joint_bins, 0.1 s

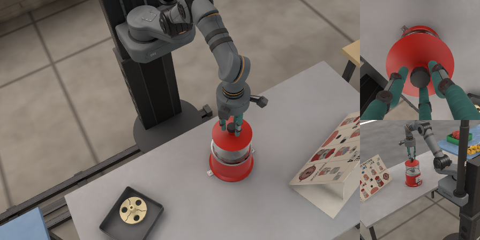R joints -32 35 36 75 -24 82 60, 620 53 270, 0 0 -100, 100 4 0, 42. Torso joints 808. Base. Camera 1151 -307 1305, -52 18 -83, 47 87 -11

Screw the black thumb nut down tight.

133 121 125 133 128 125 89 83 128 128 128 128
